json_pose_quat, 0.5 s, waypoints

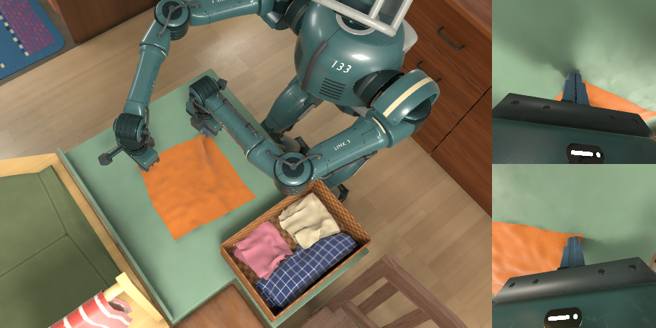R 589 -137 13, 1 0 -100, 18 -98 0, 0. L 386 -119 14, -1 0 -100, -19 98 0, 1. Base. Camera 734 437 1212, -28 -31 -91, -79 61 4
{"right": {"position": [0.589, -0.137, 0.013], "rotation": [0.001, -0.996, -0.092, -0.004], "gripper": 0.000}, "left": {"position": [0.386, -0.119, 0.014], "rotation": [0.005, 0.094, -0.996, 0.001], "gripper": 0.001}, "base": [0.000, 0.000, 0.000]}

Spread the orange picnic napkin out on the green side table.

{"right": {"position": [0.586, -0.151, 0.010], "rotation": [-0.001, -0.993, -0.116, -0.002]}, "left": {"position": [0.380, -0.147, 0.011], "rotation": [0.005, 0.120, -0.993, 0.004], "gripper": 0.000}}
